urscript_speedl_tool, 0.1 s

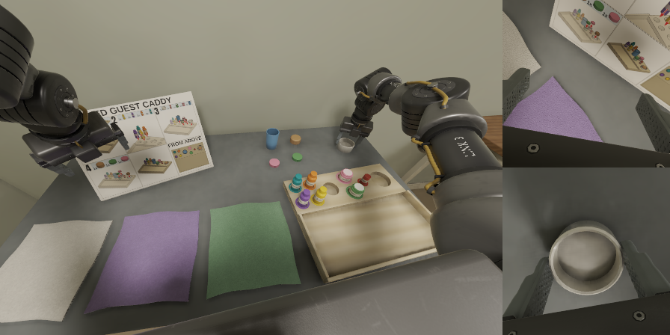R 440 520 609, 5 99 9, 92 -1 -40, 69. L -365 290 288, -35 87 33, 69 0 72, 110. Base. Head -11 49. Camera 554, 0 75 66, 100 0 0

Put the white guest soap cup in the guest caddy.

speedl(in_tool([-0.002, 0.001, -0.030, 0.00, 0.00, 0.00]), a=5) # right
rq_move(111) # right
speedl(in_tool([0.000, 0.000, 0.000, 0.00, 0.00, 0.00]), a=5) # left
rq_move(0) # left
set_base([0.000, 0.000, 0.00])
set_head([0.00, 0.00])
